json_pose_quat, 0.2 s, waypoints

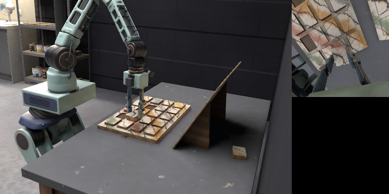R 368 85 106, 1 -1 -100, 98 -21 1, 50. Base. Camera 921 -981 599, -40 85 -33, 90 44 4
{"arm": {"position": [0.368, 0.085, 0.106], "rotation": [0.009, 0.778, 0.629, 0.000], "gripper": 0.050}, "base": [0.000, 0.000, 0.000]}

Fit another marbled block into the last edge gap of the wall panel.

{"arm": {"position": [0.275, 0.162, 0.096], "rotation": [0.003, 0.723, 0.691, 0.000], "gripper": 0.045}}
